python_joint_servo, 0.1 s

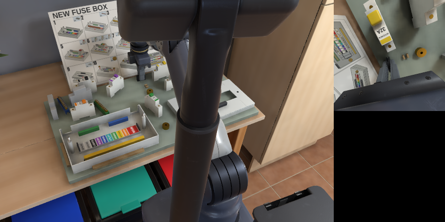R joints -1 57 51 0 73 91, 660 11 39, 0 -1 -100, -100 -1 0, 9. Torso joints 523. Camera -290 292 806, 66 -28 -70, -36 -93 3
arm.servo_j([-0.019, 0.991, 0.886, -0.005, 1.266, 1.584])
arm.gripper.move(0.009)
torso.move(0.523)

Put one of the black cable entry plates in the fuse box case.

arm.servo_j([-0.022, 0.968, 0.900, -0.005, 1.274, 1.587])
arm.gripper.move(0.000)
